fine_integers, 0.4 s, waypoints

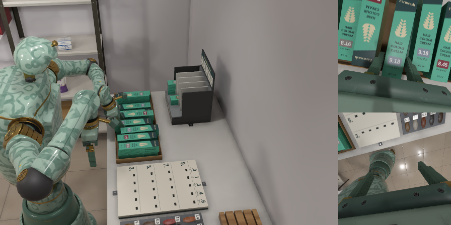R 301 -280 306, 0 0 -100, 0 -100 0, 110. L 394 194 49, 42 0 -91, 0 -100 0, 50. Base. Camera 439 -1199 1140, 11 80 -60, 99 -13 1
30125,-28013,30648,31410,13,-46,11000,39418,19356,4868,-30657,-40,-6775,4955,0,0,0

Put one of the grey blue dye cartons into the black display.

30131,-28004,30647,31409,13,-45,11000,39470,19352,4783,-30656,-55,-6758,3360,-7,-2,3
